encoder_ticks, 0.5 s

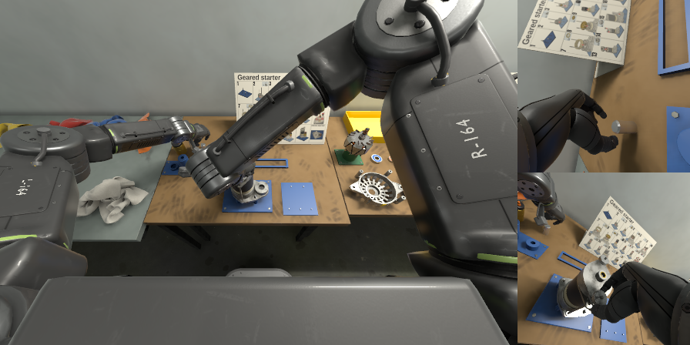R joints 116 -5 -116 117 76 -82 141, 385 60 209, 0 0 -100, 95 -32 0, 11, tips 12 22 105, 13 56 105, 5 37 53, -8 35 47, -18 35 43. L joints 82 38 -114 71 57 -24 16, 666 253 66, 23 29 -93, -79 62 0, 21, tips 13 -16 104, 13 -63 106, 5 -37 63, -8 -34 56, -18 -33 50. Torso joints 749. Base. Head 0 56. Camera 126 2 627, 56 0 -83, 0 -100 0
3365,1990,728,3383,2908,1116,3656,11,12,22,105,13,56,105,5,37,53,-8,35,47,-18,35,43,2979,2486,747,2850,2698,1778,2230,21,13,-16,104,13,-63,106,5,-37,63,-8,-34,56,-18,-33,50,749,0,0,2048,2048,2686

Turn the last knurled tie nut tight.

3366,1991,729,3383,2909,1116,3655,19,12,17,104,13,61,105,5,36,58,-8,34,51,-18,34,46,2978,2485,747,2850,2699,1779,2229,21,12,-16,104,13,-63,106,5,-37,63,-8,-34,56,-18,-33,50,749,0,0,2048,2049,2684
